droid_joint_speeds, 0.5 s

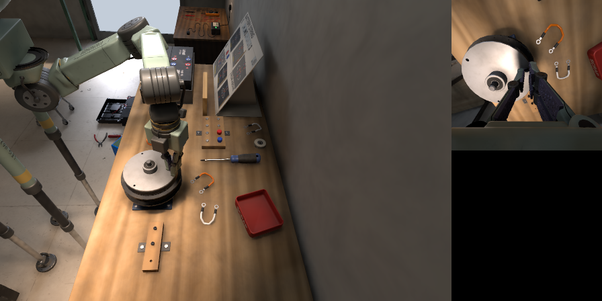R joints -9 114 82 91 66 97 -146, 621 -335 121, 0 0 -100, 88 -48 0, 8. Torso joints 594. Camera 649 -766 636, 18 66 -73, 98 -19 7

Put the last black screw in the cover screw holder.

[0.00, 0.08, 0.08, -0.03, -0.08, -0.06, -0.64, 0.96, 0.000]
